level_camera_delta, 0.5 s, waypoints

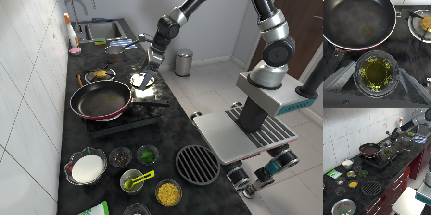R -88 482 731, -44 90 -5, -13 0 99, 114. Camera 664, 1 67 74, 100 -2 0

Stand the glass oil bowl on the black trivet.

R562457423500490500494
